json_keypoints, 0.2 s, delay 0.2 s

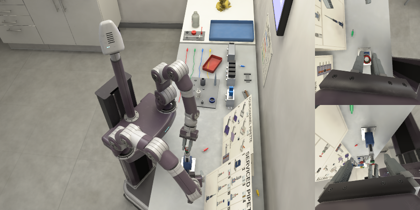R 417 -56 226, -48 58 -66, -77 -64 -1, 94. L 302 59 223, 14 -45 -88, -95 -31 0, 24. Base. Camera 866 -647 1707, -47 44 -76, 76 64 -10
{"right": {"points": [474.4, -125.5, 304.9, 460.8, -19.2, 226.3, 373.4, -92.4, 225.2]}, "left": {"points": [284.4, 113.5, 328.9, 280.8, 52.2, 223.4, 322.5, 65.6, 223.3]}, "base": [0.0, 0.0, 0.000]}

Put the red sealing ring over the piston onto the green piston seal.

{"right": {"points": [474.5, -125.4, 304.9, 460.9, -19.3, 226.2, 373.5, -92.5, 225.2]}, "left": {"points": [284.7, 113.6, 323.1, 282.9, 53.0, 217.6, 320.9, 65.2, 217.5]}, "base": [-0.2, 0.0, 0.000]}
